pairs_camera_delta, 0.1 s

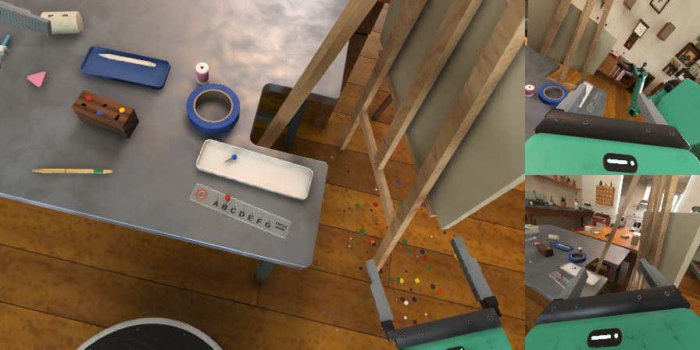R 193 107 465, -19 -87 46, 94 -29 -15, 98. L -307 -167 458, 95 30 10, -13 66 -74, 96. Camera 1435, 8 -39 -92

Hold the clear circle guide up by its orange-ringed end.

R: position x=-4 y=-13 z=+15 rotation rx=-1.8 ry=+1.0 rz=-4.4 grip=-12 | L: position x=+20 y=+20 z=+20 rotation rx=+3.9 ry=-4.6 rz=+5.1 grip=-4
